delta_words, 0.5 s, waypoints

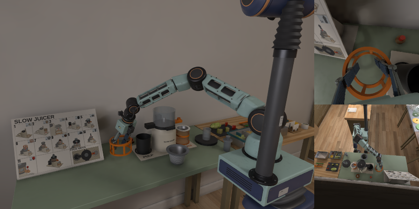R -212 580 1118, -33 91 25, 61 0 79, 76. Base. Camera 1401, 0 29 96, 100 -1 0

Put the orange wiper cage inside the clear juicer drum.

R right 26 up 119 away 14 cw 7 open 2 B500500500
